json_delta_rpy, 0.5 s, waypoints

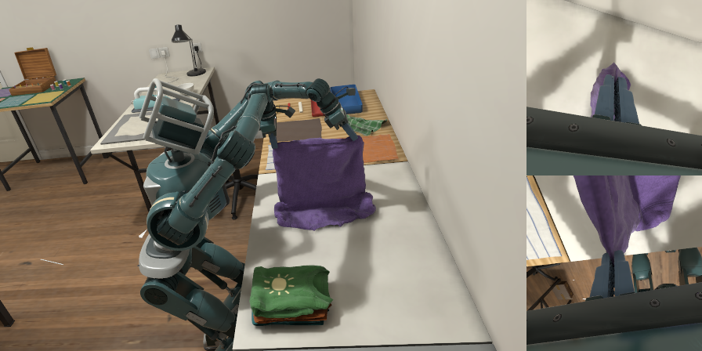R 340 130 287, 7 18 -98, 1 -98 -18, 4. L 619 135 285, 53 -7 -85, -1 -100 7, 4. Base. Camera 475 -1178 950, -13 85 -51, 99 6 -14

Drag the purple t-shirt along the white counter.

{"right": {"position": {"x": 1.2, "y": 43.5, "z": -45.8}, "rotation": {"roll": 4.0, "pitch": 3.8, "yaw": 0.5}, "grip": 0.00}, "left": {"position": {"x": 0.3, "y": 43.3, "z": -45.8}, "rotation": {"roll": 4.1, "pitch": 5.7, "yaw": 1.0}, "grip": 0.00}}
